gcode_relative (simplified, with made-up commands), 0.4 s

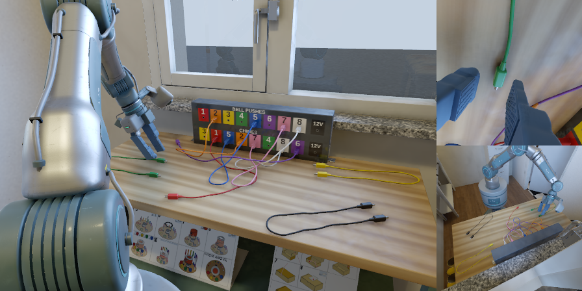R 503 449 45, 31 -24 -92, 93 30 23, 34. Base. Camera -60 -317 460, 68 61 -40, 66 -75 -3

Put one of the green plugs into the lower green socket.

G91 G1 X0.6 Y-0.3 Z-11.9 A0.4 B0.0 C-0.1 S16.9
